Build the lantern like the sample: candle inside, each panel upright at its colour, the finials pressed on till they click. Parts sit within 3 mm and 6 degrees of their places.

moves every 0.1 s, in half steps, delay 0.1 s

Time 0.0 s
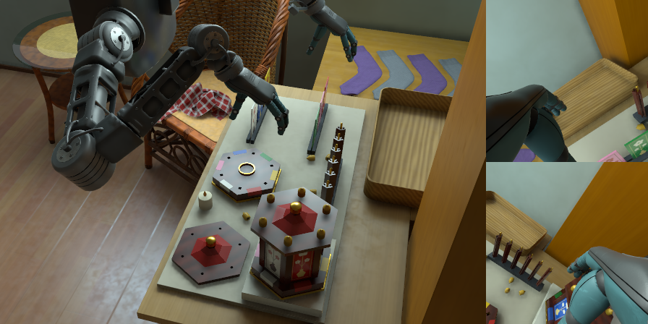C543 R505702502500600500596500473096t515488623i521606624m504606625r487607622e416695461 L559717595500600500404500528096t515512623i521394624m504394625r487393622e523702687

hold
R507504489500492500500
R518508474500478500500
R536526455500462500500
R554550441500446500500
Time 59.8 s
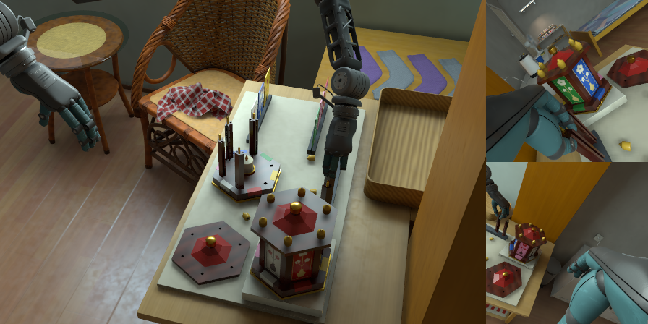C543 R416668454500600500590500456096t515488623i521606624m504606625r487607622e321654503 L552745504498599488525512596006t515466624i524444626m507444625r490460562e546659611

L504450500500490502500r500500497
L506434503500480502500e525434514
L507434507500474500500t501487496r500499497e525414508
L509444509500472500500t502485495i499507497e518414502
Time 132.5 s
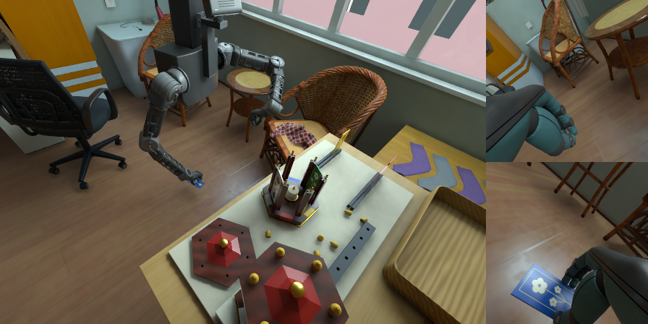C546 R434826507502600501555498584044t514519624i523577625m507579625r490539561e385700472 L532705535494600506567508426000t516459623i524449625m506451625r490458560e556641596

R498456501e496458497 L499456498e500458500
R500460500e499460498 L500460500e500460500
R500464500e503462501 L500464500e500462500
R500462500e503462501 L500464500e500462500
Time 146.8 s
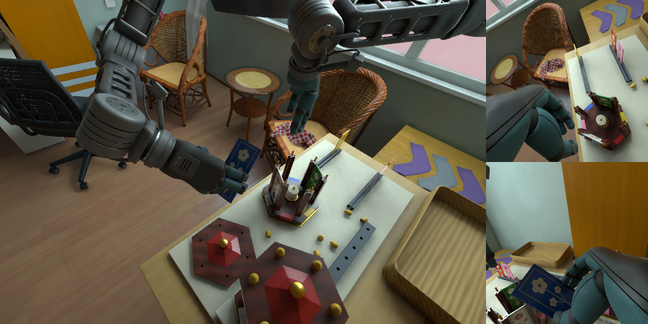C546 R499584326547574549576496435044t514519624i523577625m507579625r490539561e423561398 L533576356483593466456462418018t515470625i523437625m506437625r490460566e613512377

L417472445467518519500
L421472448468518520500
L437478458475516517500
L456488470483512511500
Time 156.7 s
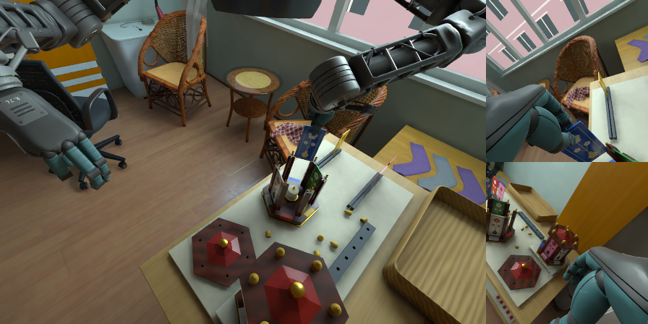C546 R438572312500600500589500454063t515508624i523586625m506586626r490540566e396543405 L556591375501600506468506405000t515459624i523446625m506446625r490457556e621521384

L500502500
hold
Lt502483494i499509497
L500504500
L500526500
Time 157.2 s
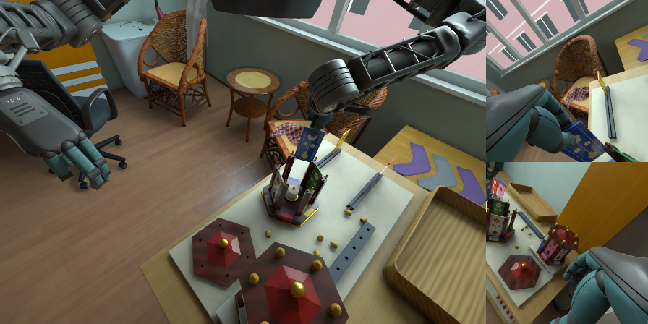C546 R438572312500600500589500454063t515508624i523586625m506586626r490540566e396543405 L556592375501600506468506405000t515459624i523446625m506446625r490457556e621522384

L498550501e490516498
L499562503e486522498
L501564502e487526500
L503564501e485528501
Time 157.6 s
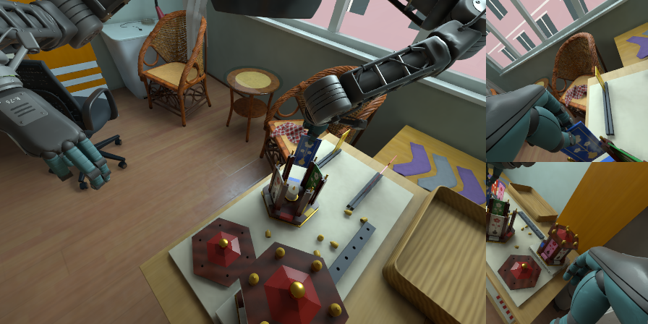C546 R438572312500600500589500454063t515508624i523586625m506586626r490540566e396543405 L556601375501600506468506405000t515459625i523446626m506446625r490457556e619525384

L500562500e486528503
L500562500e483526502
L500560500
L500548500
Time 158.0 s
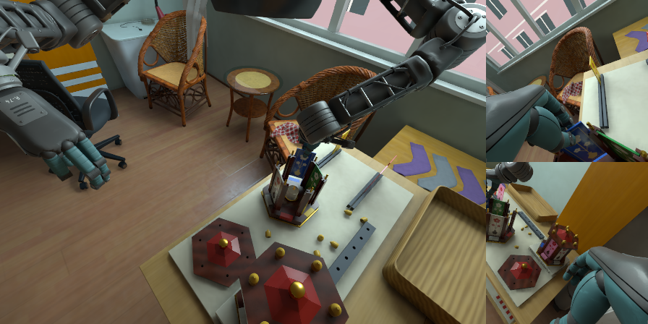C546 R438572312500600500589500454063t515508624i523586625m506586626r490540566e396543405 L556615375501600506468506405000t515459625i524446626m506446625r490457556e615531384

L500532500
L500516500
L500504500
hold
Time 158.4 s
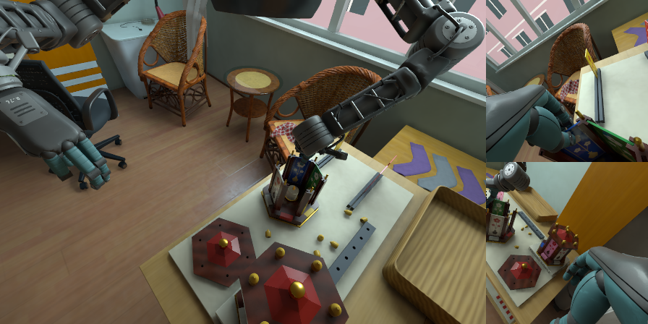C546 R438572312500600500589500454063t515508624i523586625m506586626r490540566e396543405 L556622375501600506468506405000t515459625i523446626m506446625r490457556e613535384

hold
Lt501491497i499505498m500504498
L500504500t500501500i500501500m500501500
Lt500502500i500498500m500498500
L501504502t500504500i500496500m500496500
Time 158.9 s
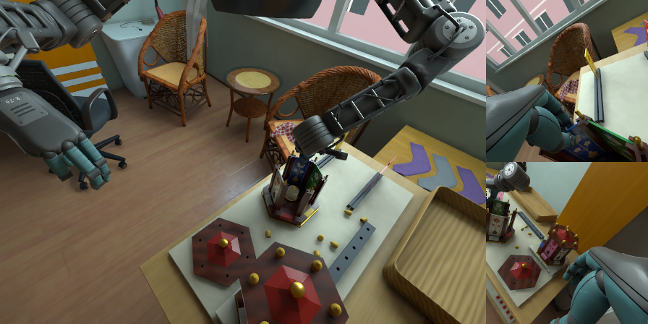C546 R438572312500600500589500454063t515508624i523586625m506586626r490540566e396543405 L556622375501600506468506405000t515461625i524445626m506446625r490457556e613535384

Lt500510500i501490500m500489500r500501502
L500496500t500510499i500491500m500491500r500502506
L500472500t500506500i500495500m500496500r500503507
L502448499r500501506
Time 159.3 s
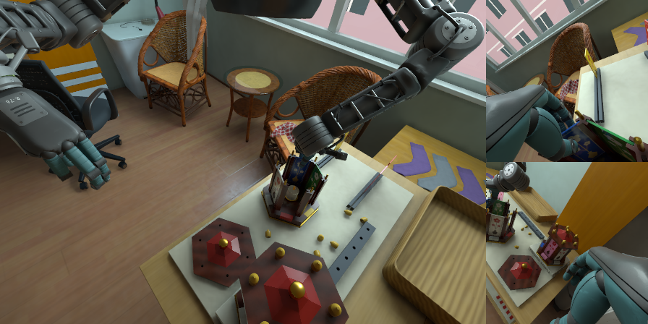C546 R438572312500600500589500454063t515508624i523586625m506586626r490540566e396543405 L556622375501600506468506405019t515470624i524436626m506436625r490459560e613535385

L512430496i500501500r500500504
L524426495502498499500t500499500
L551440490502490499500r500500502e551460517
L580462489502480499500e565464532
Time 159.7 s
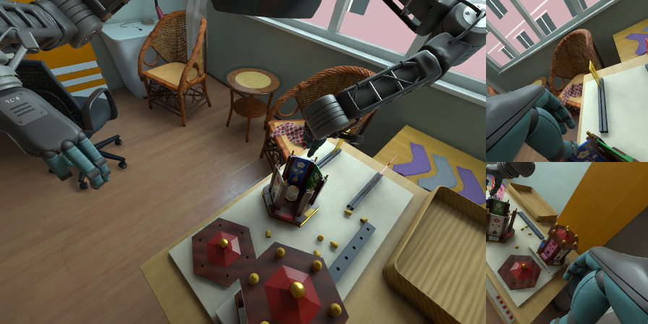C546 R438572312500600500589500454063t515508624i523586625m506586626r490540566e396543405 L559607374501600506469506405018t515470625i524437626m506437625r490459565e619529385

L606488490504466498500e578474553
L621510491504454500500e578484566
L627524495503448501500e572488574
L627532499502446499500e564490575
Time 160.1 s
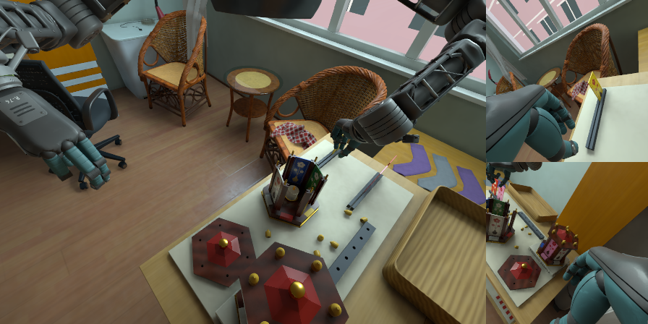C546 R438572312500600500589500454063t515508624i523586625m506586626r490540566e396543405 L583606372499600508497508400018t515470625i524437626m506437625r490459566e635523396

L626538502502444499500e552494568
L625540505503444501500e541500565
L623540508503442501500e533498557
L615540512502442499500
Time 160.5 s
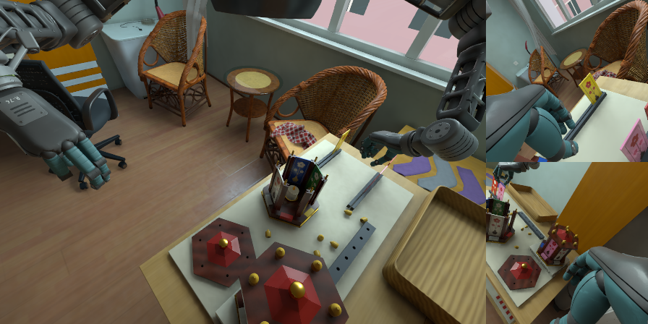C546 R438572312500600500589500454063t515508624i523586625m506586626r490540566e396543405 L610614372495599509538510408018t515470625i524437626m506437625r490459566e646522411

L591532513500450500500
L563522509500464500500
L530512503500480500500
hold
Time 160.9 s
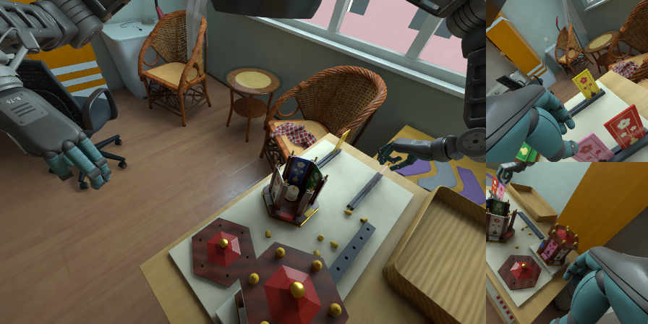C546 R438572312500600500589500454063t515508624i523586625m506586626r490540566e396543405 L628620374492599508566511426018t515470625i524437626m506437625r490459566e651522419

hold
L498500501
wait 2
L498500501
hold
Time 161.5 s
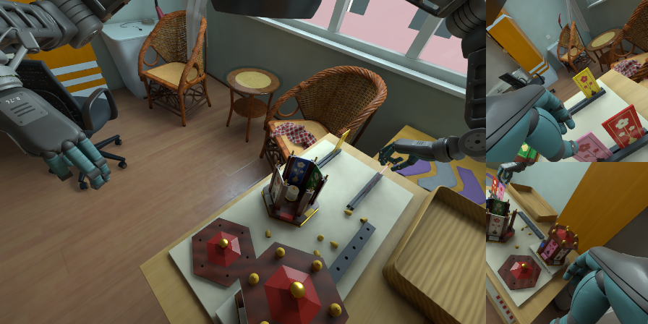C546 R438572312500600500589500454063t515508624i523586625m506586626r490540566e396543405 L628620374491599507567511427018t515470625i524437626m506437625r490459566e651522420

hold
hold
L498512501
L498526501503502501500
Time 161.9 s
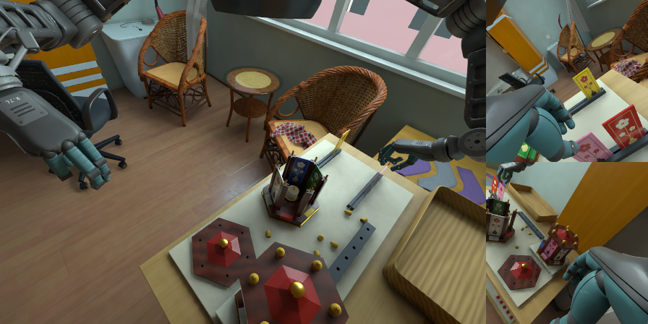C546 R438572312500600500589500454063t515508624i523586625m506586626r490540566e396543405 L628621374491599507567511427018t515470625i524437626m506437625r490459566e651522420

L498540501
L500544500500500500500
L498530501
hold
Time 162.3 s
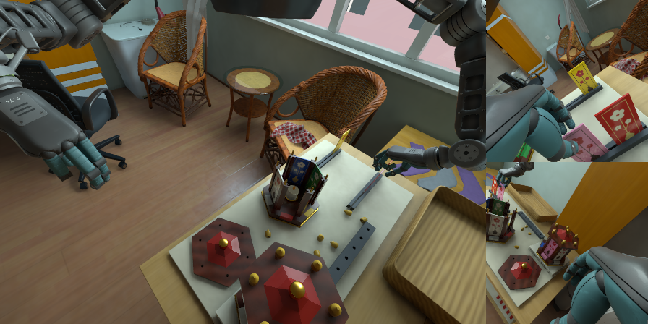C546 R438572312500600500589500454063t515508624i523586625m506586626r490540566e396543405 L627629374491599508567512426018t515470625i524437626m506437625r490459566e648526417

L502500499
hold
Lt500494500i500506500m500504500
L500502500
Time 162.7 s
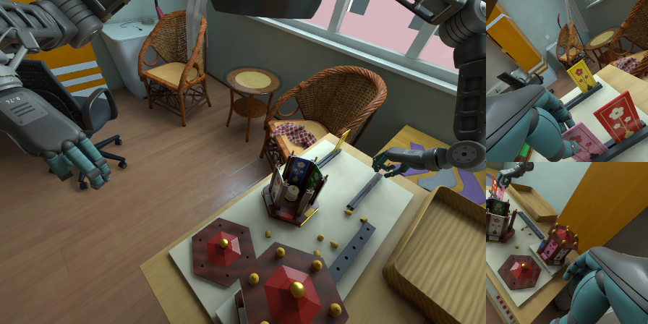C546 R438572312500600500589500454063t515508624i523586625m506586626r490540566e396543405 L627629374491599508567512426018t515470625i524437626m506437625r490459566e648527416

L500502500497498499500t500494500i500506500m500505501
Lt500494499i500506499m500505500
L500500500500500500500t500495500i500506500m500505500
Lt500495500i500505500m500506500
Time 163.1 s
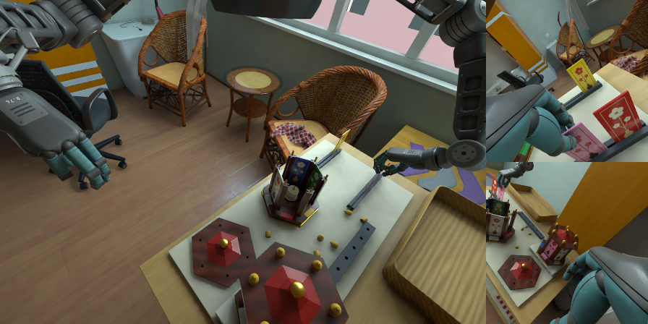C546 R438572312500600500589500454063t515508624i523586625m506586626r490540566e396543405 L627630374491599507567511427003t515462624i524445625m506443625r490459566e648527417

Lt500501500i499500500m500505500
Lt500494497i499504498m500502498r500500499
Lt501486495i498506497m499504497r500500497
Lt502481493i498508497m499505496
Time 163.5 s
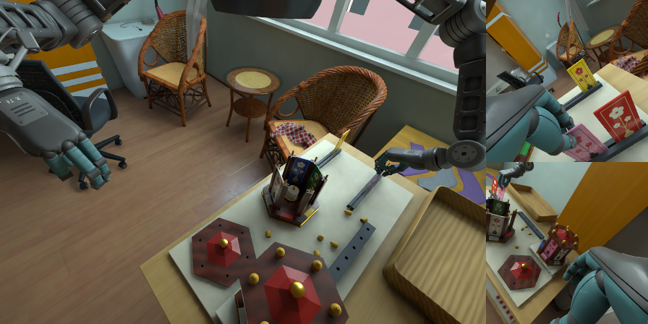C546 R438572312500600500589500454063t515508624i523586625m506586626r490540566e396543405 L627630374491599507567511427000t515461624i524447625m507446625r490459566e648527417

L500498500m499506497r500500497
L500488500i498509496m500507496r500500497
L502476499
L502470499r500500497
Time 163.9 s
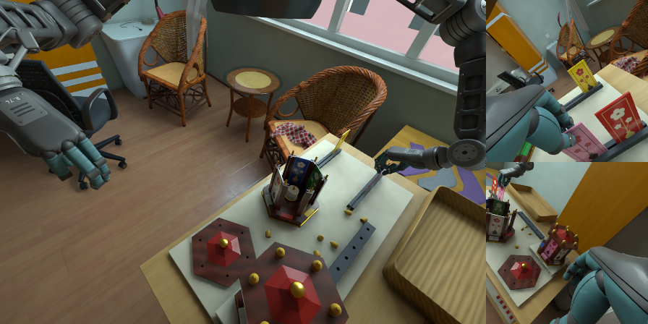C546 R438572312500600500589500454063t515508624i523586625m506586626r490540566e396543405 L627628374491599507567511427000t515460624i524447625m507446625r490459561e648527417

L497470499e509478504
L481462498i498509497r500499497
L462450496
L440434496
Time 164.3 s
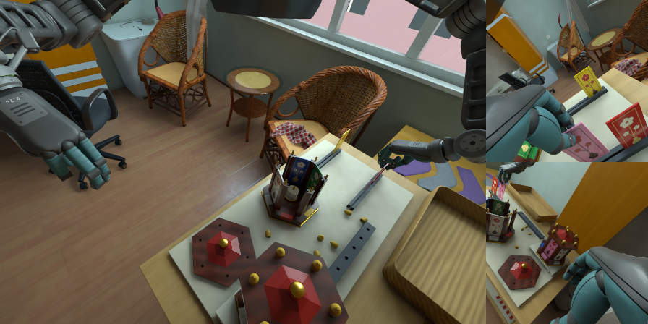C546 R438572312500600500589500454063t515508624i523586625m506586626r490540566e396543405 L625620374492599507567511427000t515460624i524447625m507446625r490459558e650522419

L420420493r500499498
L409416492
L405420493500500500500
L402424495
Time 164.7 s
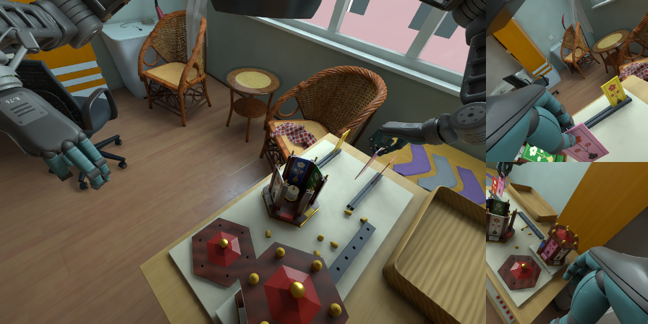C546 R438572312500600500589500454063t515508624i523586625m506586626r490540566e396543405 L607603373492599507567510427000t515460624i524447626m507446625r490458556e653517422

L397428495500500500500e495484480
L394432494e489488470
R500500500 L393438495498500501500e482494460
L389444497e477500453
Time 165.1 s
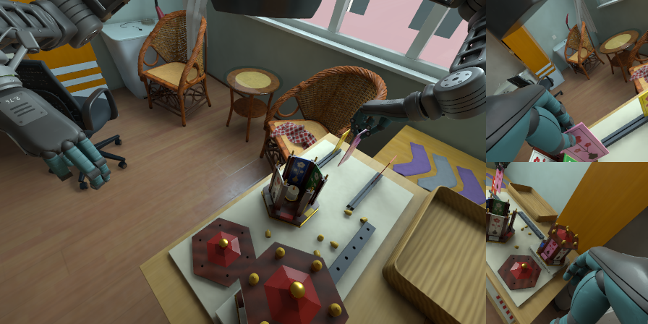C546 R438572312500600500589500454063t515508624i523586625m506586626r490540566e396543405 L585588372493600506567509426000t515460624i524447626m507446625r490458556e651514417

L385450497e471500445
L382460496500500500500e462502436
L382470496e452504430
L387490498e447512433
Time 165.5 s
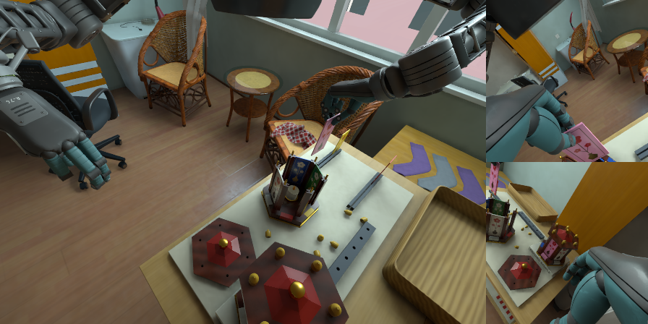C546 R438572312500600500589500454063t515508624i523586625m506586626r490540566e396543405 L560578372494600506567508426000t515460624i524447626m507446625r490458556e645514406

L399510499e447518442
L430528499e458520461
L462538499
L487526500
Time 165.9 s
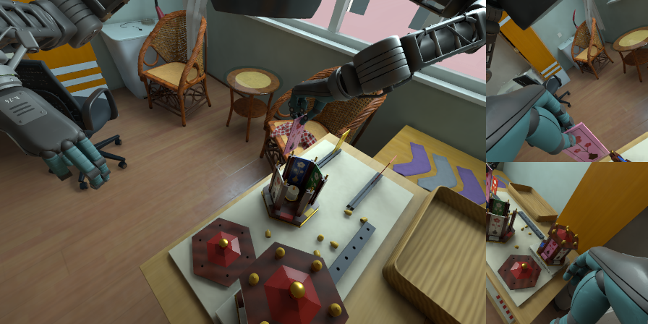C546 R438572312500600500589500454063t515508624i523586625m506586626r490540566e396543405 L541581372494600506567509426000t515460624i524447626m507446625r490458556e634517393

L498510501
hold
hold
hold
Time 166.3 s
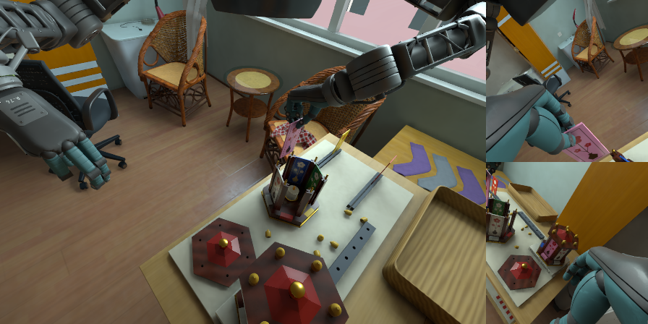C546 R438572312500600500589500454063t515508624i523586625m506586626r490540566e396543405 L540583372494600506567509426000t515460624i524447626m507446625r490458556e632519392

hold
hold
L502498499
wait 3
L497512499501496497500
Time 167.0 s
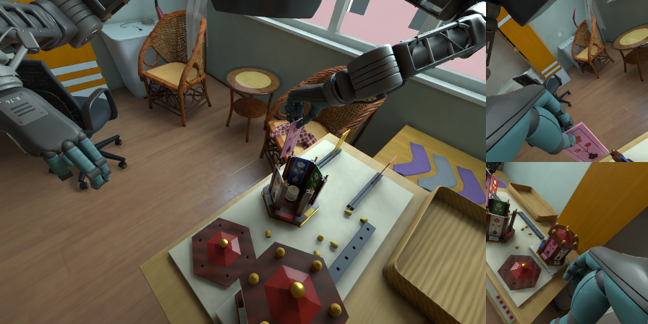C546 R438572312500600500589500454063t515508624i523586625m506586626r490540566e396543405 L541583372493600506567509426000t515460624i524447626m507446625r490458556e632519392

L496522500500492496500
L496526502500494496500
L498524501
L500516500
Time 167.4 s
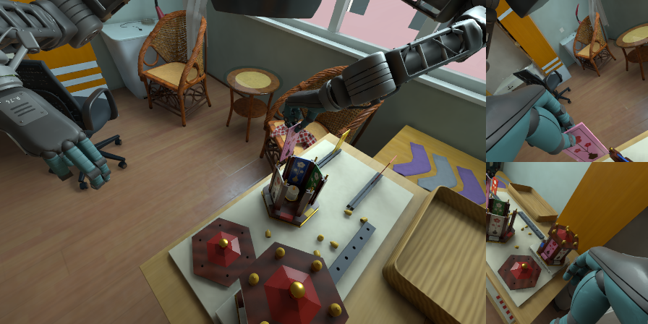C546 R438572312500600500589500454063t515508624i523586625m506586626r490540566e396543405 L540587372496600506570507429000t515460624i524447626m507446625r490458556e632520392

hold
hold
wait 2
L500500500
L500506500
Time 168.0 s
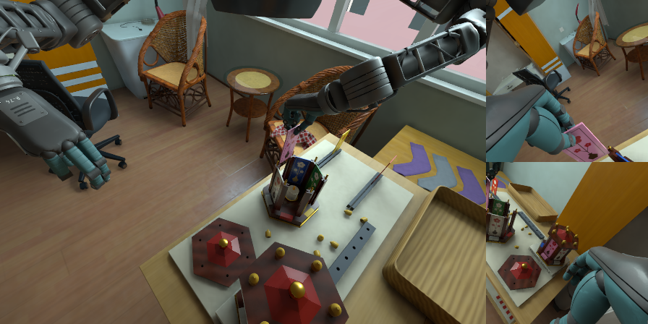C546 R438572312500600500589500454063t515508624i523586625m506586626r490540566e396543405 L540589372496600506570507429000t515460624i524447626m507446625r490458556e631521392

L500510500
L500512500
L500512500
hold
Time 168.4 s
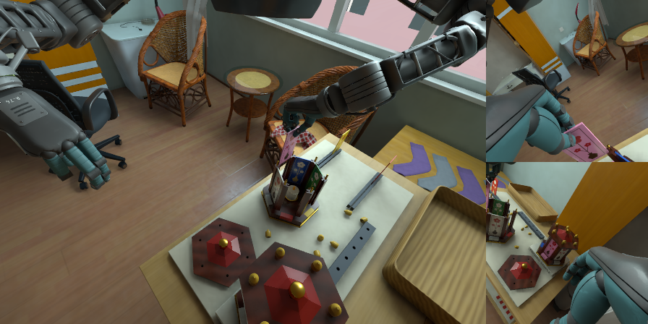C546 R438572312500600500589500454063t515508624i523586625m506586626r490540566e396543405 L540591371496600506570507429000t515460624i524447626m507446625r490458556e631522392

hold
hold
L500526500
L500554500e489518496
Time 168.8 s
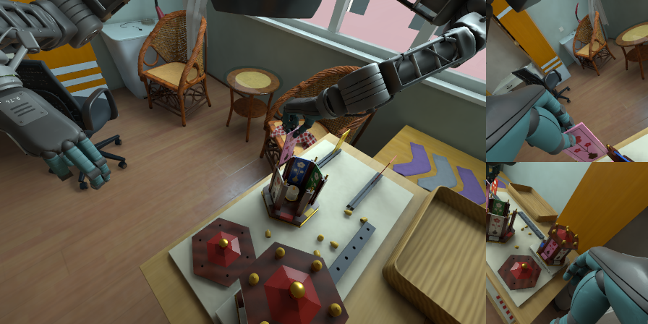C546 R438572312500600500589500454063t515508624i523586625m506586626r490540566e396543405 L540592371496600506570507429000t515460624i524447626m507446625r490458556e631522392

L499566503e487522495
L500562500e486526498
L500562500e484528499
L500564500e484528499
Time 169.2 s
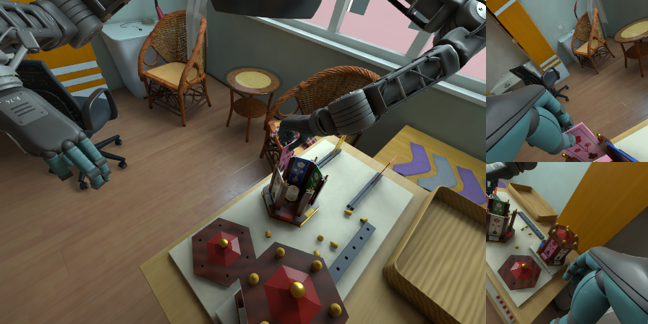C546 R438572312500600500589500454063t515508624i523586625m506586626r490540566e396543405 L540606371496600506570507429000t515460624i524447626m507446625r490458556e628527391

L501564502e484528499
L501560502e482528500
L500546500e485522501
L500532500e492514502
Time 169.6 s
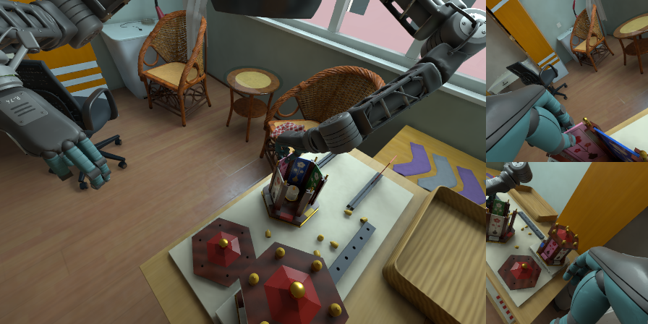C546 R438572312500600500589500454063t515508624i523586625m506586626r490540566e396543405 L540619372496600506570507429000t515460624i524447626m507446625r490458556e624533391

L500516500500502500500
hold
Lt503483493m498507497r500499500
hold
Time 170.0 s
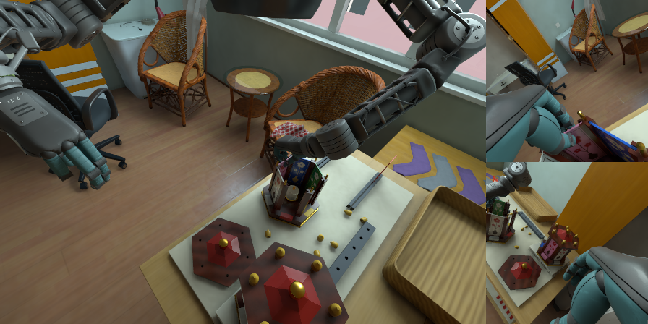C546 R438572312500600500589500454063t515508624i523586625m506586626r490540566e396543405 L540622372496600506569508428000t515460624i524447626m507446625r490458556e623536391

Lt502487496i498506498m499505498
L500500500t501496499i499502499m500502499r500501500
L500502500t500501500i500499500m501499500
Lt500503500i500497500m501497500
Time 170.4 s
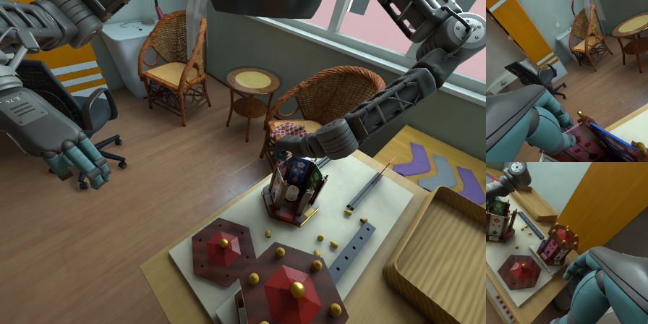C546 R438572312500600500589500454063t515508624i523586625m506586626r490540566e396543405 L540622372496600506569507428000t515460624i524446626m506446625r490457556e623536391

Lt500505500i500495500m501495500
Lt500510500i500490500m501491500r500501504
L500496500t500507500i500492500m500494500r500502506
L500474500i500496500r500502508
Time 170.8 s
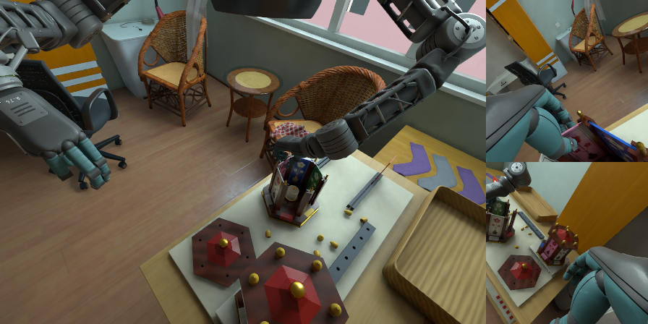C546 R438572312500600500589500454063t515508624i523586625m506586626r490540566e396543405 L540622372496600506569507428014t515468624i524439626m507438625r490459558e623536391

L502448499
L505432497r500500504
L512428496e526462503
L527444500
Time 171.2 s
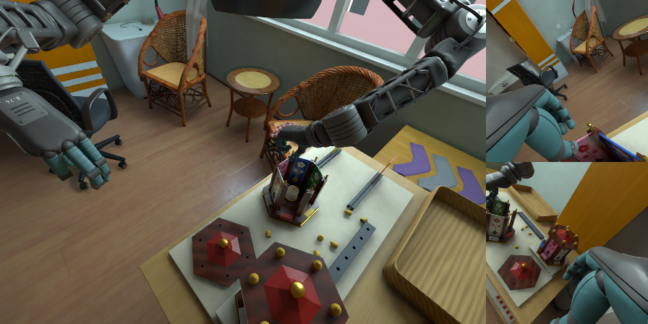C546 R438572312500600500589500454063t515508624i523586625m506586626r490540566e396543405 L540611371496600506569507428018t515470624i524437626m507437625r490460565e626532392

L547466510501500502500
L570492528501502502500
L589514545501502502500
L598526558501502502500e562484570
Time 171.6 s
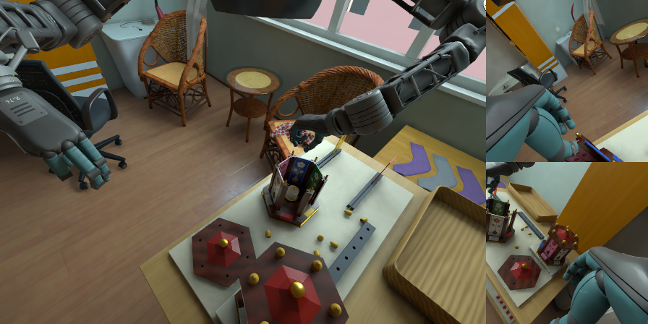C546 R438572312500600500589500454063t515508624i523586625m506586626r490540566e396543405 L553605375495600506569508428018t515470624i524437626m507437625r490460566e635526397

L598528567501502502500e557480574
L595528569501502502500
L592528573503502501500
L591528575503502501500
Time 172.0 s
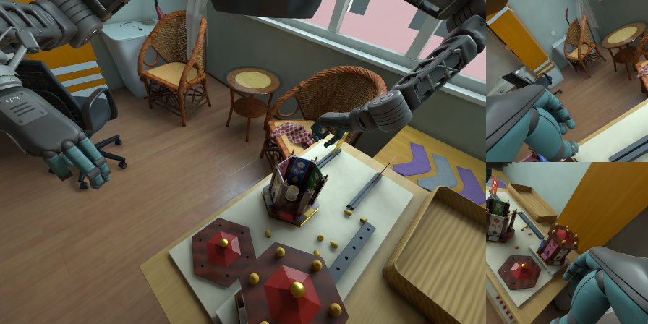C546 R438572312500600500589500454063t515508624i523586625m506586626r490540566e396543405 L574611389493600506568509427018t515470624i524437626m507437625r490460566e648522414

L590524578
L589522581501500502500
L588522579
L587520580
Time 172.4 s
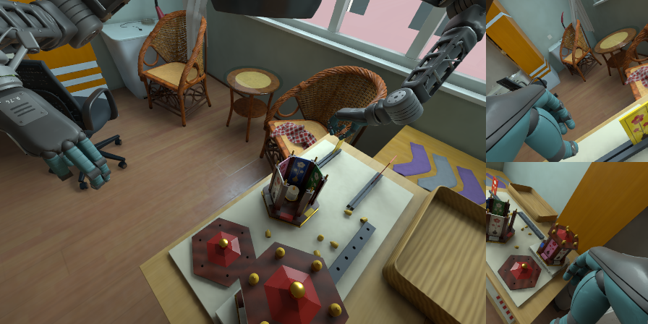C546 R438572312500600500589500454063t515508624i523586625m506586626r490540566e396543405 L593617406492599507567511427018t515470624i524437626m507437625r490460566e656517432

L579518579
L563514565
L545510545
L524506522
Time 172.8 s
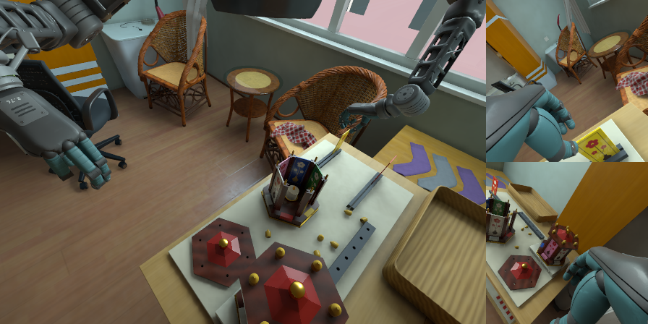C546 R438572312500600500589500454063t515508624i523586625m506586626r490540566e396543405 L609620421492599507567511427018t515470624i524437626m507437625r490460566e659510446

L508502507
hold
L500500500501500502500
hold
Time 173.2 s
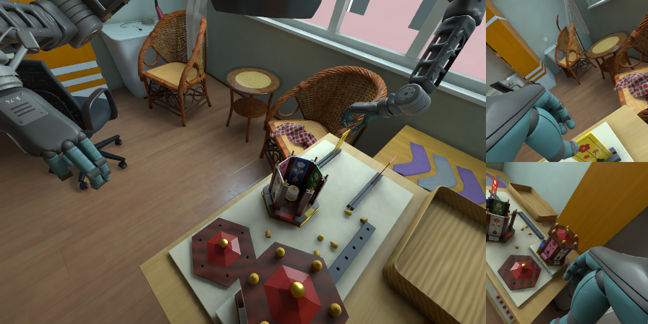C546 R438572312500600500589500454063t515508624i523586625m506586626r490540566e396543405 L611621423492599507567511427018t515470624i524437626m507437625r490460566e659509449

hold
L499506498
L498512496502502499500
L496514497
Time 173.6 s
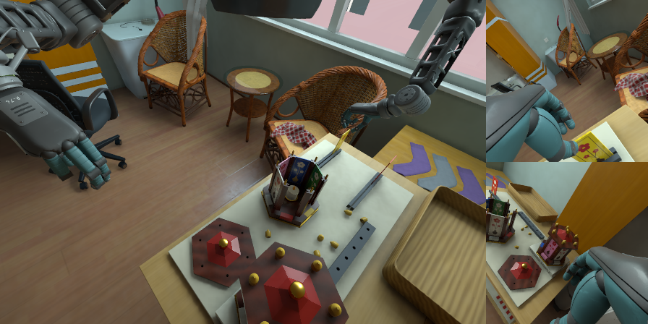C546 R438572312500600500589500454063t515508624i523586625m506586626r490540566e396543405 L611622423491599508567512427018t515470624i524437626m507437625r490460566e659509448

L497518499
L501530502
L500540500
L498530501
